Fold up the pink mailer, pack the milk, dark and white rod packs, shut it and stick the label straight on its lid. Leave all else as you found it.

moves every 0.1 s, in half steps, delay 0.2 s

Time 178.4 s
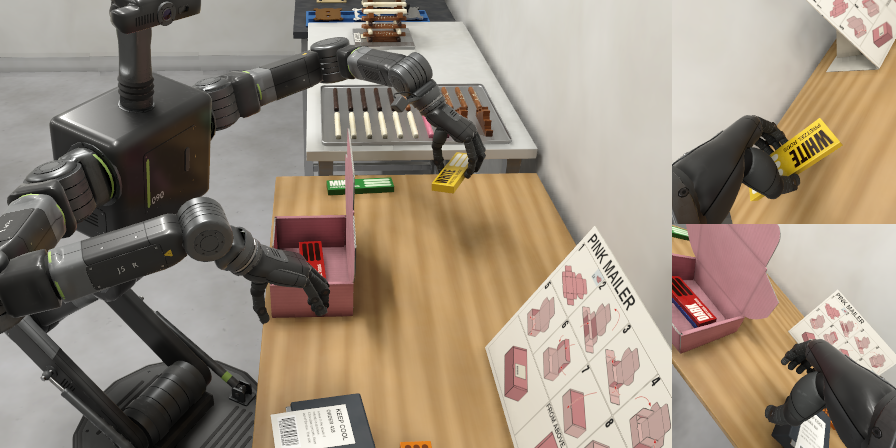C532 R480680474508600502592492538066t515506624i521588625m504587625r487588621l472590609e381646439 L562680590508600496412509546044t515483625i521425625m504425625r488425622l472429609e495648669

B495496508
B488488520
B479479536
B471470550
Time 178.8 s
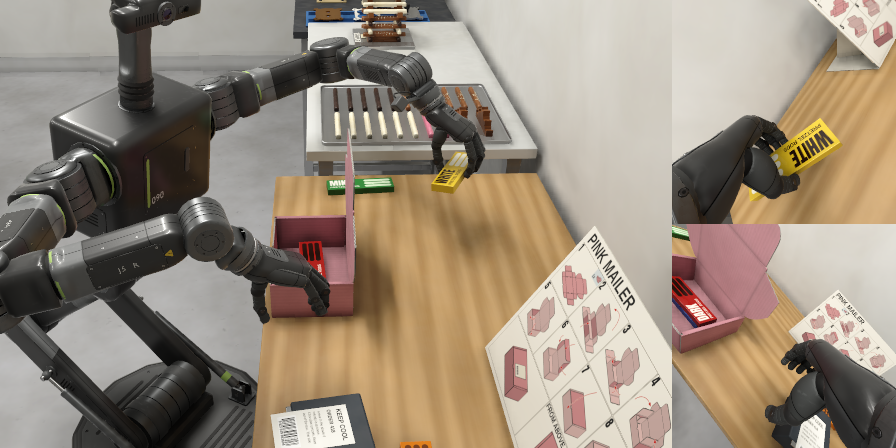C532 R481680475508600502592492539066t515506624i521588625m504587625r487588621l472590609e382646438 L561680592507600496411508545044t515483625i521425625m504425626r488425621l472429609e490648671

B464463561
B460458569
B458455573
B457454576
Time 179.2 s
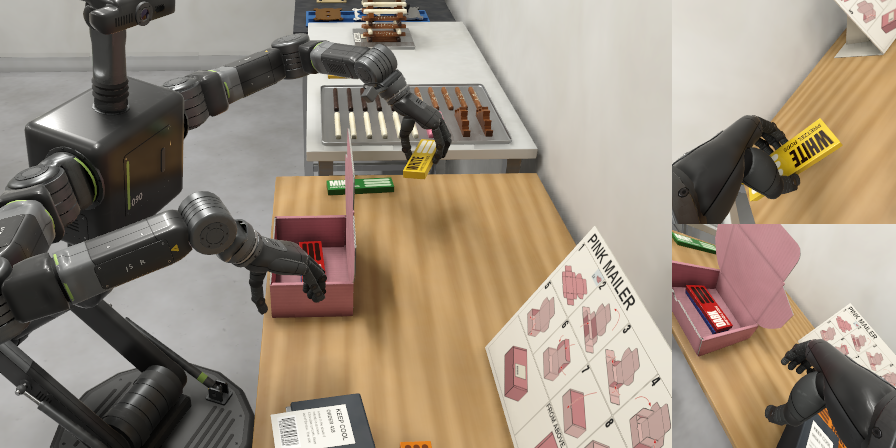C532 R476679484508600504584492554066t515506624i521588625m504587625r487588621l472590609e386646431 L534679614508600497405509529044t515483625i521425625m504425626r488425621l472429609e454648679

B458455574
B460458570
B465463561
B470469551
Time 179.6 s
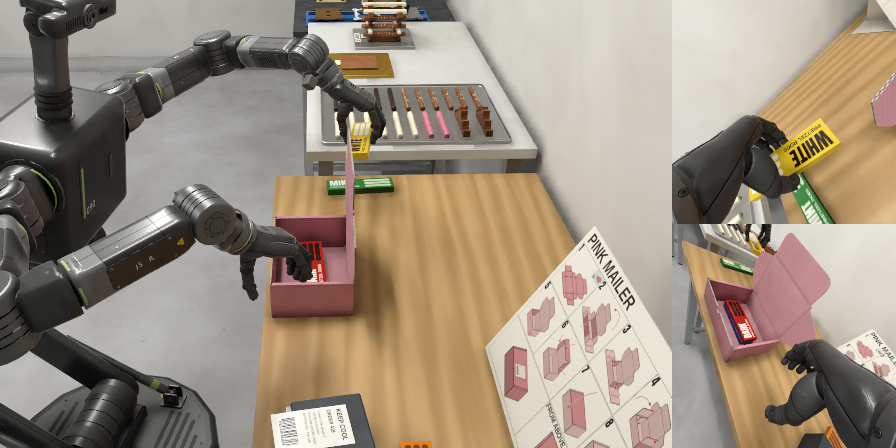C532 R471680493507600505572492569066t515506624i521588625m504587625r487588621l472590609e394646424 L504680632509600499401509510044t515483625i521425625m504425626r488425621l472429609e407648680

B478478538
B487487523
hold
hold
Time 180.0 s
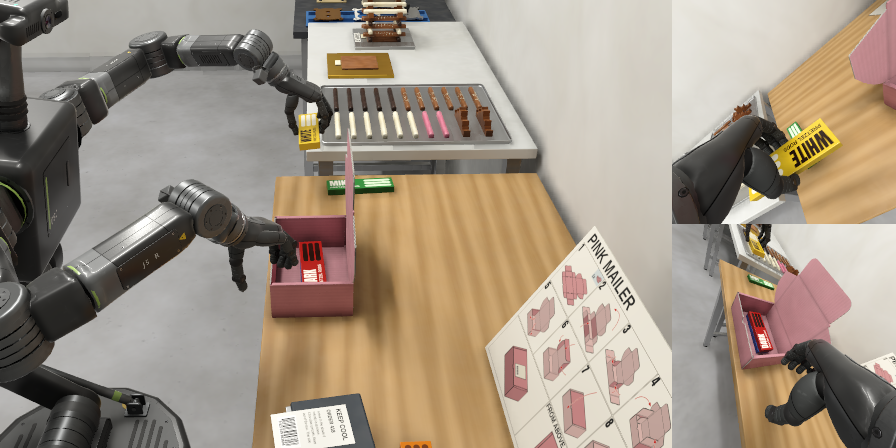C532 R465679499506600506561491579066t515506624i521588625m504587625r487588621l472590609e398646420 L478679640509600501401509496044t515483625i521425625m504425626r488425621l472429609e381648676

hold
hold
hold
hold
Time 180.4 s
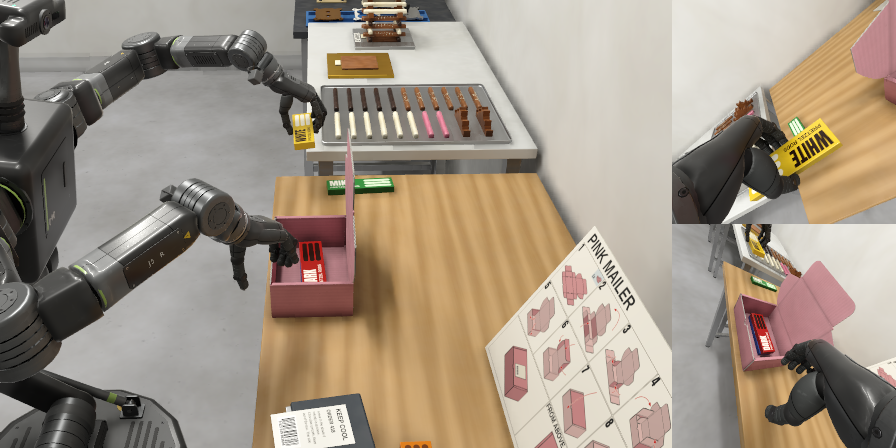C532 R467680500506600506561492579066t515506624i521588625m504587625r487588621l472590609e398646420 L479680641508600500400508496044t515483625i521425625m504425626r488425621l472429609e382648677

hold
hold
hold
hold
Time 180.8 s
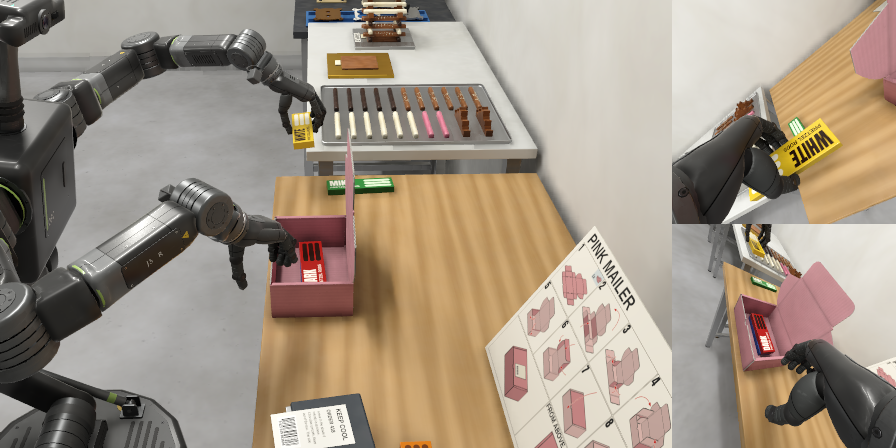C532 R466680499506600506561492579066t515506624i521588625m504587625r487588621l472590609e398646420 L479680641509600500400509496044t515483625i521425625m504425626r488425621l472429609e381648676

hold
L500504453
L504512407501500503500
L506516374
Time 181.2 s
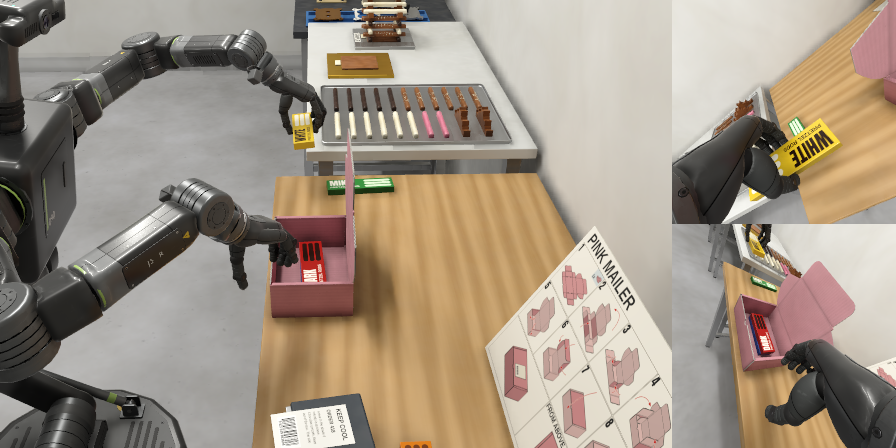C532 R466680500506600506561492579066t515506624i521588625m504587625r487588621l472590609e398646420 L479680639509600500400509495044t515483625i521425625m504425626r488425621l472429609e382648676

L506514374501502503500e568488461
L503516375501502503500e573486453
L502516377500502504500e573488448
L504516378e575488440
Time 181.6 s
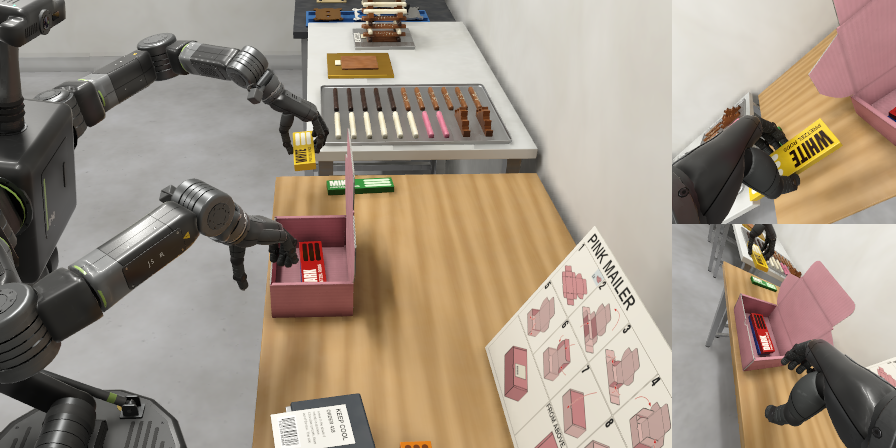C532 R466680499506600506561492579066t515506624i521588625m504587625r487588621l472590609e398646420 L480684612506600501400506497044t515483625i521425625m504425626r488425621l472429609e395646669

L504516378498500504500
L505518376
L504518378501500503500
L504518378501502503500
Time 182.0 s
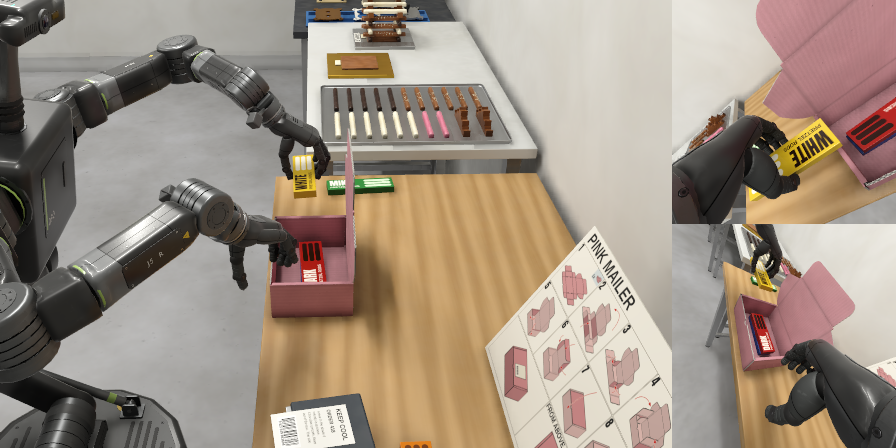C532 R466680499506600506561492579066t515506624i521588625m504587625r487588621l472590609e398646420 L481687591504600500400504497044t515483625i521425625m504425626r488425621l472429609e410644657

L505514380501502503500e562496408
L505516380498502504500e556496403
L505520380e551502400
L506532395499500502500e542510404
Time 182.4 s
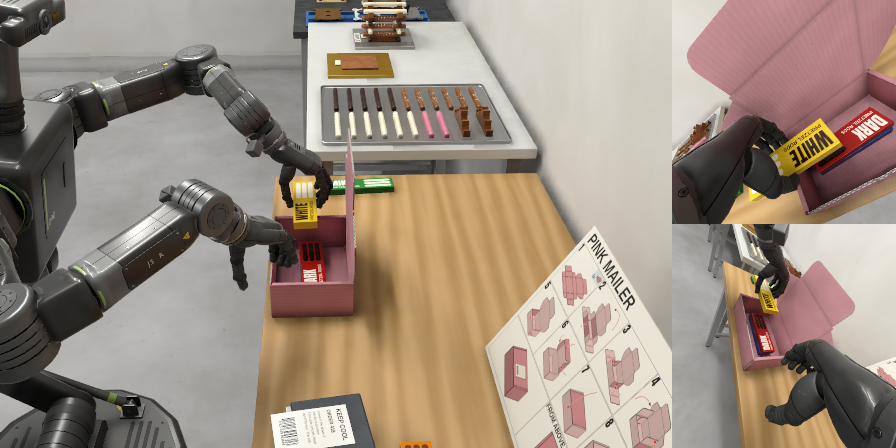C532 R466680499506600506561492579066t515506624i521588625m504587625r487588621l472590609e398646420 L483691568502600501400502498044t515483625i521425625m504425626r488425621l472429609e422644639

L507550418
L511562454500500500500
L511572483
L509560500
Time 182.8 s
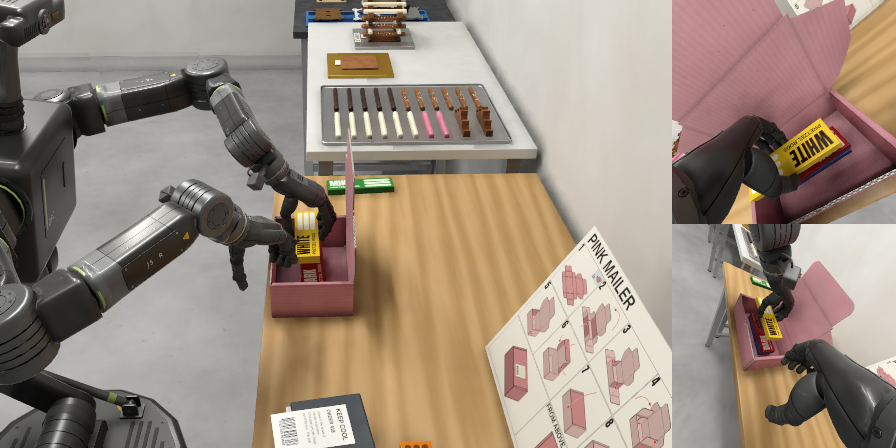C532 R466680499506600506561492579066t515506624i521588625m504587625r487588621l472590609e398646420 L485702550500600501400500498044t515483625i521425625m504425626r488425621l472429609e429648624

L505542503
L502520501
hold
hold
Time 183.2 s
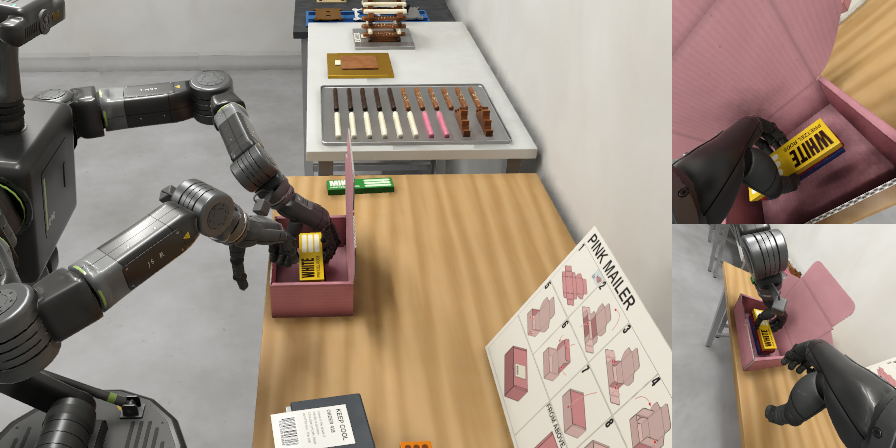C532 R466680499506600506561492579066t515506624i521588625m504587625r487588621l472590609e398646420 L486710550500600501400500498044t515483625i521425625m504425626r488425621l472429609e430653623

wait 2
Lt499490498r501501500
R509486505503506504500t500505500i500494500m500494500r500494500l500495500 Lt499495500i500502500m500501500
R529466509510516510500t500511500i500488500m500489500r500488500l500490500 Lt500501500i500501500m500501500r499500500
R548446512517524516500t500505500i500498500m500499500r500494500l500494500 L499488502i500499500m500499500r499499500l500499500
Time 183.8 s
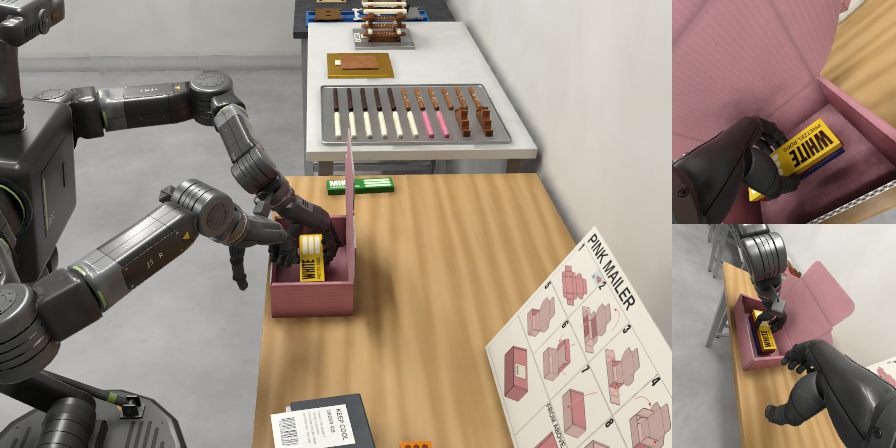C532 R467679499505600507562492578064t515507624i521586625m504586625r487587621l473589609e398646420 L486710550500600501400500498044t515483624i521424625m504425626r488425621l472429609e430654623

R554442513520528517500t501517498i500492499m500496499r500495500l500495499 L499470502t500501500i500498500m500498500r500498500l500498500
R554442513520528517500t500501500i500497500m500496500r500497500l499504499 L495446502500500500500t500502500i500497500m500497500r500497500l500497500e499468502
R553446512518528517500t499502500i500495500m500495500l500498500 L487428502t500503500i500497500m500497500r500497500l500496500e497456501
R553452512517528518500t499499500i500500501m499500500l500497500 L481416501t500504500i500495500m500494500r500494500l500490500
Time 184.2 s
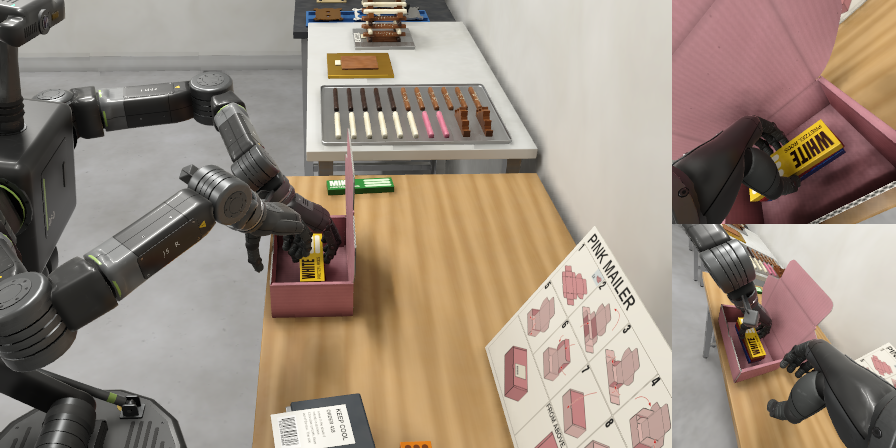C532 R475671501497599517574491567044t516520624i521578625m504581625r487579621l473581610e405643425 L486707550500600501400500498047t515485625i521423625m504423626r488424621l472428609e430651623

R553458512518528517500t501516497i500493499m500498499 L479412500l501491500
R553468512520528517500t500500501i500499500m500498500l500500499 L483422523497500501500t500501500m500497500
R554476513520530517500t500496501l500499500 L494440562493500501500l500496500
R553484515517530518500e531488535 L503456601489500503500
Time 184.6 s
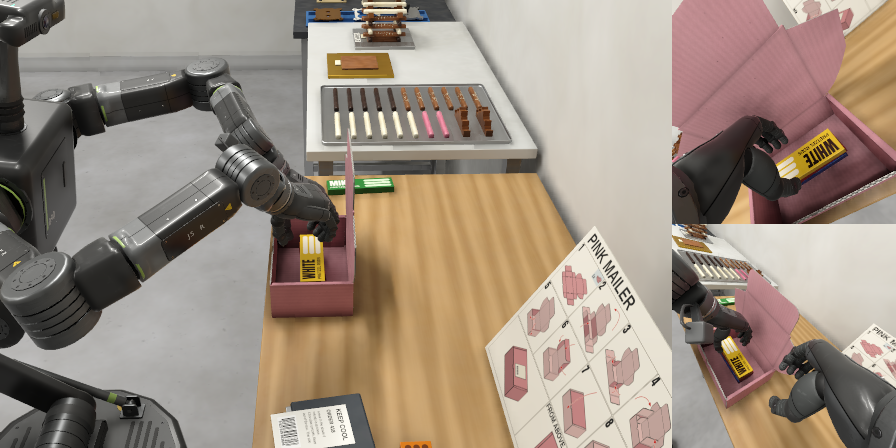C532 R486662504489595530586493551034t516526623i521573625m504577625r487576621l473578609e411640431 L483691550500600501400500498056t515489625i521418625m504417626r488418621l472418609e428643625

R552492516517528518500e529492531 L506462616487502502500e454498600
R552498514518528517500t500499500 L506462616486502501500m500500499e449502595
R552504509520528517500 L506462612487502500500e448504586
R552508509520528517500 L506466612486500501500e448510577
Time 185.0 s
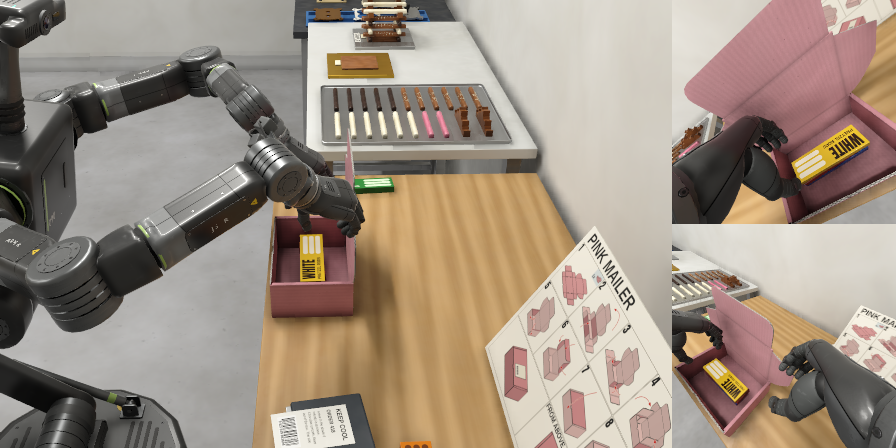C532 R496659507485588544594500533041t515518625i521575625m504575625r487576621l473578609e417639438 L484683568499600494400499499057t515489625i521418625m504417626r488417621l472415609e420642643

R551508511518528517500 L508466613485500503500e444508572
R540506510513524514500 L514466607480500503500
R520502506508514506500 L521470593471502503500
L527478573466502505500
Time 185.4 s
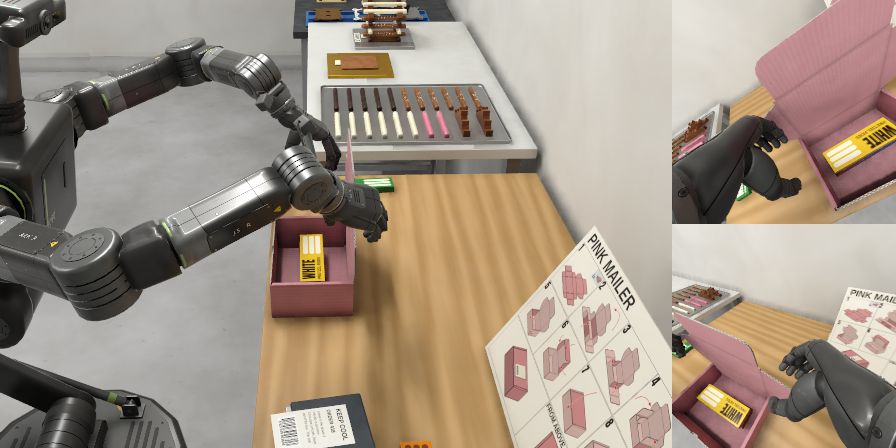C532 R507661510484580558598508516041t515518625i521575625m504575625r487576621l473578609e422639444 L486676589498599484400498499056t515489625i521418625m504417625r488417621l472415609e409644657

L532486551461502504500
L534492529461502504500
L535498514461502504500
L536500508461502504500
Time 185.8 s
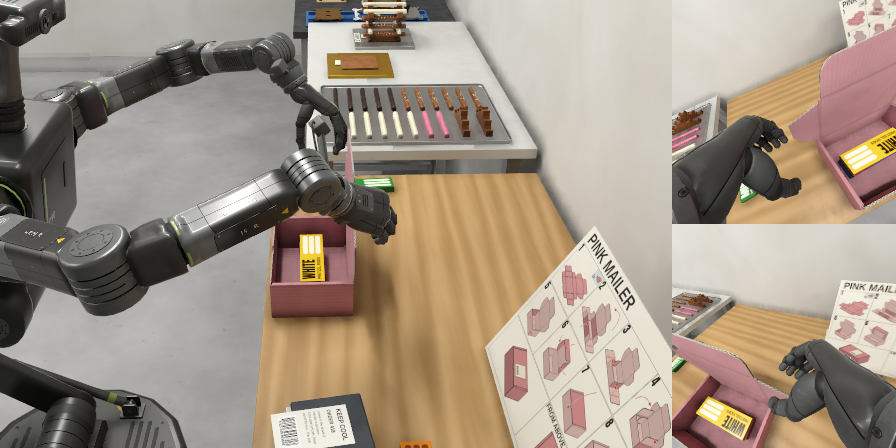C532 R508661510485578561599510512041t515518625i521575625m504575625r487576621l473578609e422640444 L491672602495592461400495501056t515489625i521418625m504417625r488417621l472415609e405649662

L535502503460502504500
L534502500460502504500
L534502500461502504500
L527502501469500504500
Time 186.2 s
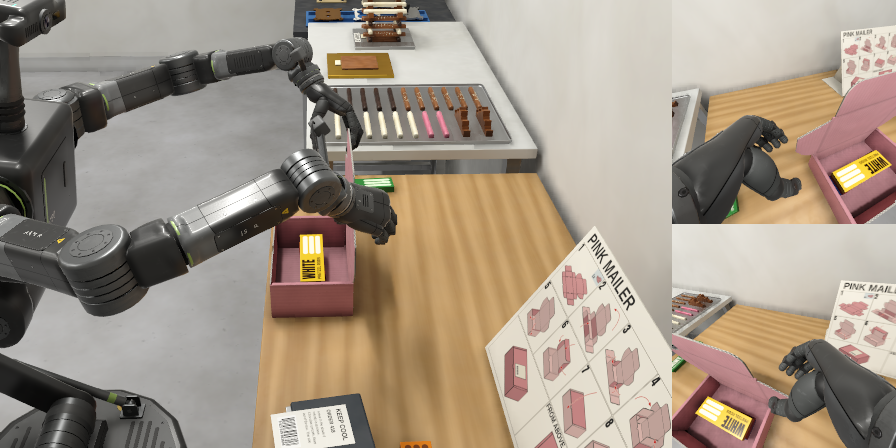C532 R508661510485578560599509512041t515518625i521575625m504575625r487576621l473578609e422640444 L499672602491576436400493505056t515489625i521418625m504417625r488417621l472415609e407655660

L513500500
L503498499494500499500
hold
hold
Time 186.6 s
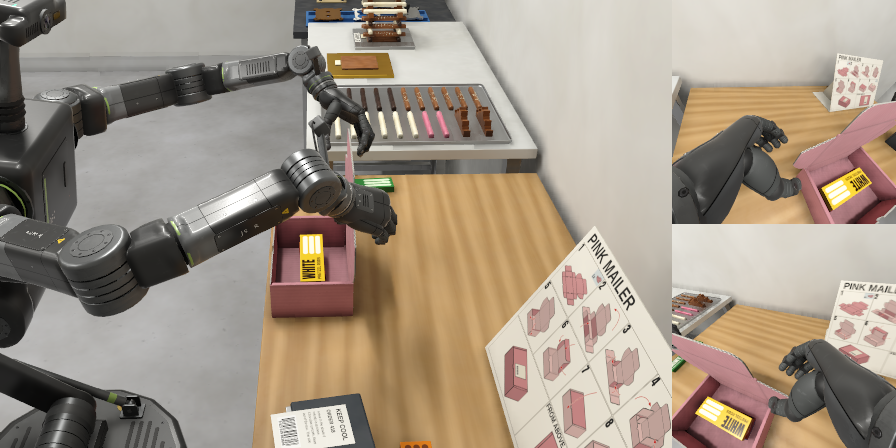C532 R508661510485578560599509512041t515518625i521575625m504575625r487576621l473578609e422640444 L503672602490566426401492507056t515489625i521418625m504417625r488417621l472415609e409659658

R497518514t500503500i500497500m500497500r500497500l500499500 L498510483t500498500i500503500m500502500r500503500l500502500
R494540528t500509500i500492500m500492500r500492500l500493500 L496522469t500495500i500505500m500505500r500505500l500505500e505502496
R491552538t500512500i500488500m500488500r500488500l500490500 L496528460i500505500r500505500
R492548536t500512500i500488500m500488500r500488500l500490500 L497524467t500496500i500505500m500505500r500505500l500504500
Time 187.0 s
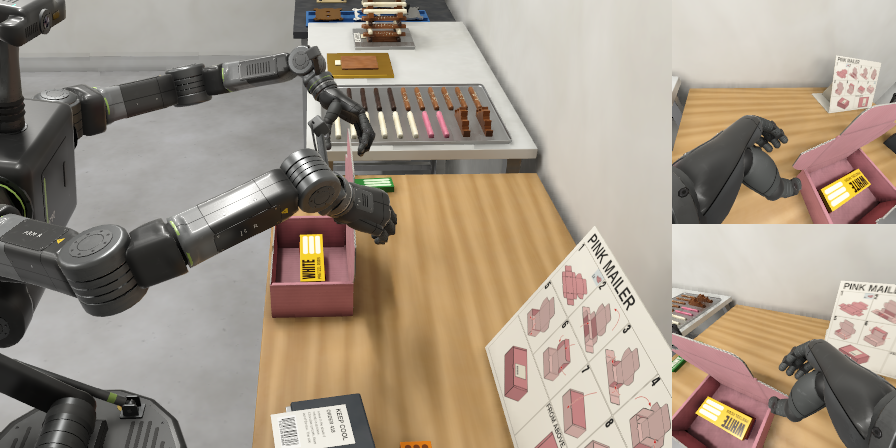C532 R508663512485578560599509512039t515520625i521573625m504574625r487575621l473577609e422641444 L503673600490566426401492507055t515488625i521419625m504418625r488419621l472416609e410660657

R493542535t500509498i500495499m500497499r500493500l500493500 L496524469t500496500i500504500m500504500l500504500
R493540530t500501500i500498500m500498500r500499500l500499500 L497524471t500496499i500502500m500501500
R494524520t500501500i500499500m500499500r500499500l500496500 L497516480t501484497i500508498m500504499
Rt501513496i499491498m500495499 Lt500498500i500502500m500501500
